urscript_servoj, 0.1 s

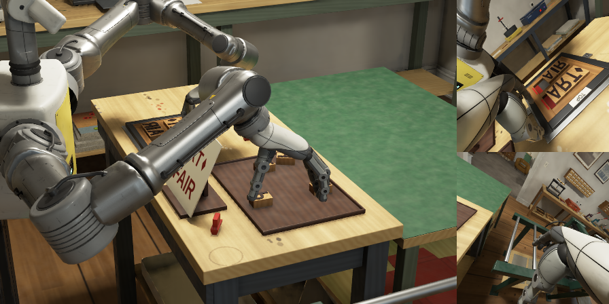R joints 61 92 -30 103 -93 82 -150, 560 -388 267, 0 0 -100, 100 0 0, 104, tips 9 -10 133, 25 112 135, 7 113 135, -11 113 131. L joints 88 81 -87 117 132 -98 -123, 445 359 73, -1 0 -100, 99 11 -1, 34, tips 13 -16 134, 17 -86 135, 7 -47 80, -11 -44 71. Torso joints 635. Base. Camera 354 -1580 928, 8 90 -44, 100 -9 0
servoj([1.0635, 1.5983, -0.5293, 1.7956, -1.6189, 1.4319, -2.6256]) # right
rq_move(0) # right
set_thumb([0.009, -0.010, 0.133]) # right
set_index([0.025, 0.112, 0.135]) # right
set_middle([0.007, 0.113, 0.135]) # right
set_ring([-0.011, 0.113, 0.131]) # right
servoj([1.5367, 1.4164, -1.5225, 2.0353, 2.2978, -1.7149, -2.1470]) # left
rq_move(171) # left
set_thumb([0.013, -0.016, 0.134]) # left
set_index([0.017, -0.086, 0.135]) # left
set_middle([0.007, -0.047, 0.080]) # left
set_ring([-0.011, -0.044, 0.071]) # left
set_torso([0.635])
set_base([0.000, 0.000, 0.0000])

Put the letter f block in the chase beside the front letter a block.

servoj([1.0606, 1.6000, -0.5285, 1.7966, -1.6171, 1.4290, -2.6255]) # right
servoj([1.5591, 1.2547, -1.5218, 1.8757, 2.2735, -1.7605, -2.2013]) # left
set_index([0.016, -0.085, 0.135]) # left
set_base([0.000, 0.000, -0.0002])
